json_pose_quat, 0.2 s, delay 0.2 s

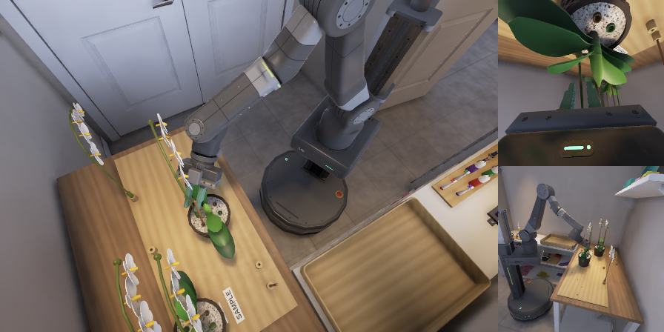R 630 -185 219, 72 25 -65, -32 95 0, 20. Base. Camera 708 57 874, -37 -26 -89, -62 79 2
{"arm": {"position": [0.630, -0.185, 0.219], "rotation": [0.412, -0.149, 0.896, 0.070], "gripper": 0.020}, "base": [0.000, 0.000, 0.000]}

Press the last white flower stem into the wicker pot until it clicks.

{"arm": {"position": [0.622, -0.188, 0.222], "rotation": [0.410, -0.149, 0.897, 0.071]}}
